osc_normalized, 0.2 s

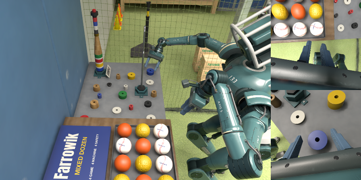R 528 -444 54, 31 63 -71, 89 -45 0, 74. L 345 249 346, 42 -6 -91, -13 -99 0, 24. Base. Camera 474 933 1030, 9 -75 -66, -99 -14 2

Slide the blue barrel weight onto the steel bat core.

[0.009, 0.011, -0.139, 0.000, 0.000, 0.000, -0.35, 0.000, 0.000, 0.000, 0.000, 0.000, 0.000, 0.55, 0.000, 0.000, 0.000]
